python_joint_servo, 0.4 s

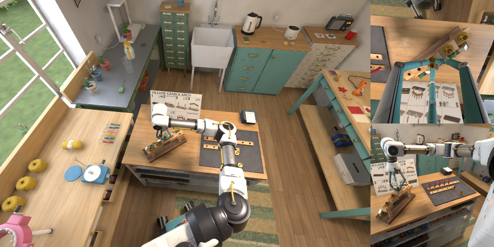R joints 73 35 -75 102 76 -98 31, 594 -115 206, 1 0 -100, 83 56 0, 16, tips 0 -14 200, 13 7 200, -12 8 200. Torso joints 478. Base. Camera 55 -22 1174, 51 -23 -83, -40 -91 1
arm.servo_j([1.269, 0.607, -1.304, 1.787, 1.330, -1.703, 0.539])
arm.gripper.move(0.016)
arm.move_thumb(0.000, -0.014, 0.200)
arm.move_index(0.013, 0.007, 0.200)
arm.move_middle(-0.012, 0.008, 0.200)
torso.move(0.478)
base.move(0.000, 0.000, 0.000)

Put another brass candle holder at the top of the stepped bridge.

arm.servo_j([1.296, 0.635, -1.275, 1.827, 1.371, -1.743, 0.550])
arm.gripper.move(0.027)
arm.move_thumb(0.000, -0.021, 0.200)
arm.move_index(0.019, 0.010, 0.200)
arm.move_middle(-0.018, 0.011, 0.200)
